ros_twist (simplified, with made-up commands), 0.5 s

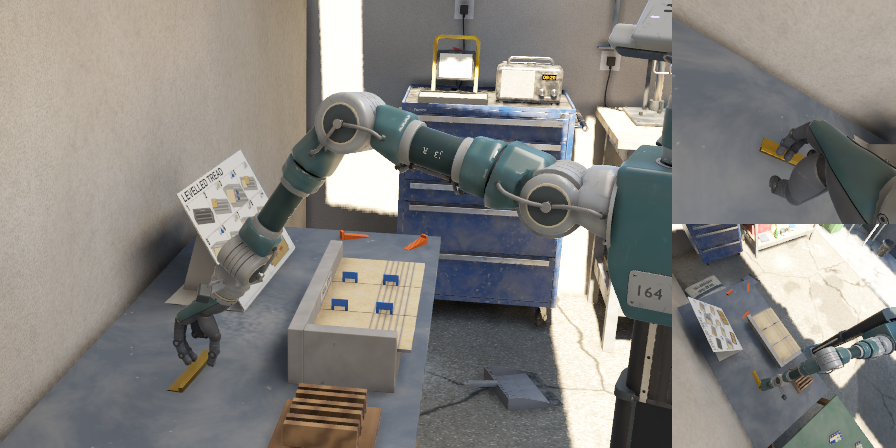R 119 -779 66, 0 8 -100, 6 -99 -8, 30, tips 16 25 124, 24 69 125, 6 69 126, -10 40 66, -21 39 59. Base. Camera 1243 113 809, -83 -45 -32, -48 88 1

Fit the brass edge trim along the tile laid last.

twist: {linear: {x: -0.052, y: -0.047, z: -0.005}, angular: {x: -0.19, y: -0.04, z: 0.15}}
gripper: {position: 0.030}
thumb: {thumb_x: 0.000, thumb_y: 0.000, thumb_z: 0.000}
index: {index_x: 0.000, index_y: 0.000, index_z: 0.000}
middle: {middle_x: 0.000, middle_y: 0.000, middle_z: 0.000}
ring: {ring_x: 0.000, ring_y: 0.000, ring_z: 0.000}
little: {little_x: 0.000, little_y: 0.000, little_z: 0.000}
cmd_vel: {linear: {x: 0.000, y: 0.000}, angular: {z: 0.000}}
